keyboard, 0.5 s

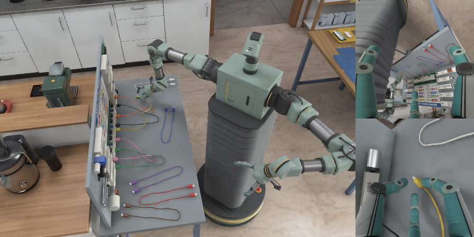R -318 1445 1541, -69 65 33, 60 76 -24, 33, tips 0 -24 147, 21 12 146, -21 12 147. L 284 1205 711, -41 85 34, -23 27 -94, 142, tips 0 82 147, 71 -41 147, -71 -41 147. Base. Camera 1491, -3 74 67, 100 4 0

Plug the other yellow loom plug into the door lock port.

R> a6 f3 w2 q1 j2 x1
